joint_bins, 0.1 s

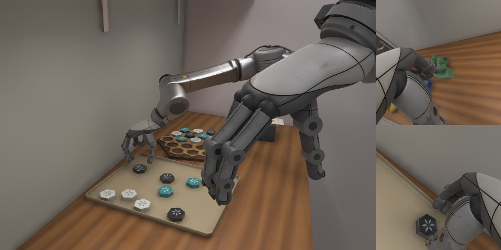R joints 33 76 -43 67 -117 45 -141, 640 -637 49, 0 0 -100, 84 -54 0, 49, tips 13 18 134, 26 83 136, 7 84 135, -11 44 71. L joints 88 41 -64 119 61 -98 92, 614 5 351, 0 0 -100, -100 0 0, 104, tips 9 10 133, 25 -112 135, 6 -113 135, -11 -113 131. Torso joints 777. Base. Camera 793 254 514, -31 -88 -36, -95 32 4

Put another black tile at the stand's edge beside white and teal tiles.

128 128 128 128 128 128 128 120 128 128 128 128 128 128 128 128 128 128 128 128 128 128 128 128 128 128 128 255 128 128 128 128 128 128 128 128 128 128 128 128 128 128 128 128
